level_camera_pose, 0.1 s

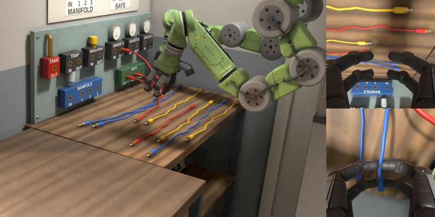R 60 535 2003, -1 100 0, -99 -1 15, 0, tips 19 -8 129, 18 7 129, -18 11 128, -18 -12 129. L 14 451 1475, -28 95 14, -45 0 -89, 23, tips 19 19 131, 18 -19 131, -18 -20 131, -18 20 131. Base. Camera 589, 3 32 95, 100 -9 0
R515634751499600500401499515000t500500500i500500500m500500500r500500500 L503613619472595514455500411023t500500500i500500500m500500500r500500500 B500500500

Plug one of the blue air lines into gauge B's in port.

R512622747500600499400500498000t500518485i500472476m500474481r500528479 Lt499500500i500499500m500499500r500501500
